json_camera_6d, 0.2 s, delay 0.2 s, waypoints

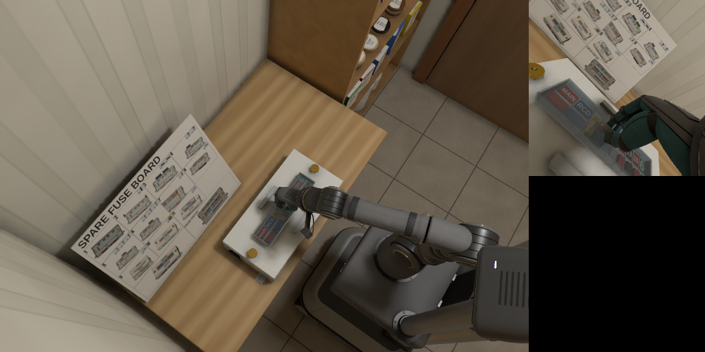R 55 80 1251, -4 37 93, -80 -57 19, 5, tips 13 29 104, 20 46 105, 5 47 105. Base. Camera 1290, 3 -37 -93
{"arm": {"position": [0.055, 0.080, 1.251], "rotation": [-0.595, 0.737, -0.319, -0.803, -0.565, 0.191], "gripper": 0.005, "thumb": [0.013, 0.029, 0.104], "index": [0.020, 0.046, 0.105], "middle": [0.005, 0.047, 0.105]}, "base": [0.000, 0.000, 0.000]}

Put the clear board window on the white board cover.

{"arm": {"position": [0.055, 0.084, 1.262], "rotation": [-0.596, 0.738, -0.316, -0.803, -0.564, 0.195], "gripper": 0.000, "thumb": [0.014, 0.045, 0.099], "index": [0.018, 0.037, 0.102], "middle": [0.005, 0.040, 0.102]}, "base": [0.000, 0.000, 0.000]}
